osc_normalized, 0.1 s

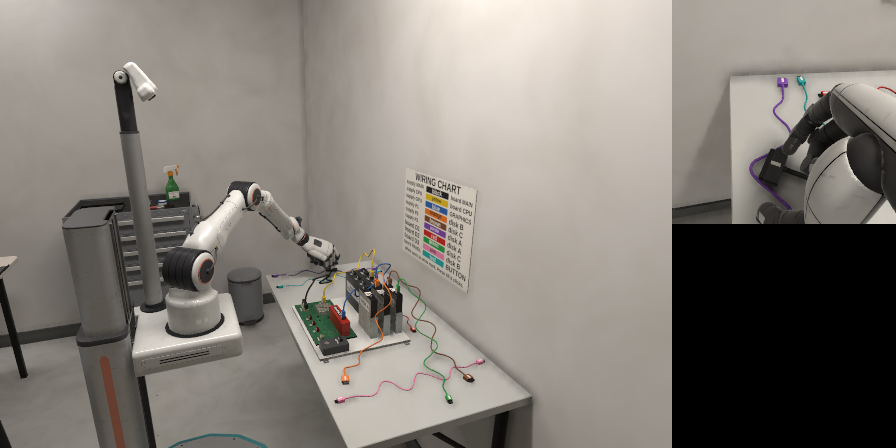R 668 581 45, 23 41 -88, 87 -49 0, 41, tips 22 23 171, 22 109 172, 9 62 105, -14 57 94, -30 56 85. Base. Camera 81 -1195 814, 33 90 -29, 94 -34 -1

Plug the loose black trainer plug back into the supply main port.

[0.040, -0.010, -0.010, 0.008, -0.004, 0.000, 0.46, 0.000, 0.016, -0.031, 0.000, -0.016, -0.028, 0.000, 0.000, 0.000, 0.000, 0.000, 0.000, 0.000, 0.000, 0.000, 0.000, 0.000, 0.000]
